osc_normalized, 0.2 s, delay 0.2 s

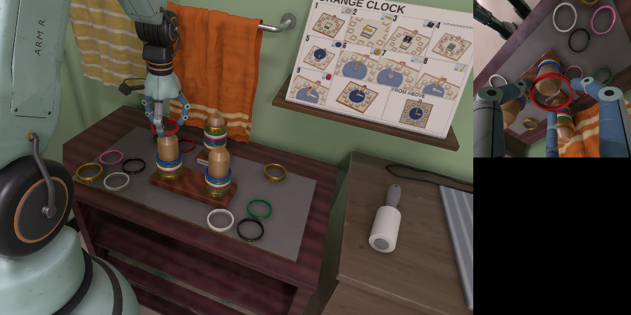R 422 60 970, 0 0 -100, 94 33 0, 68, tips 0 -43 146, 36 21 146, -36 21 146. Base. Camera -165 -337 1411, 75 24 -62, 36 -93 8

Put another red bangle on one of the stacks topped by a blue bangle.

[-0.002, -0.005, -0.002, 0.000, 0.000, 0.000, 0.25, 0.000, 0.000, 0.000, 0.000, 0.000, 0.000, 0.000, 0.000, 0.000, 0.000, 0.000, 0.000]
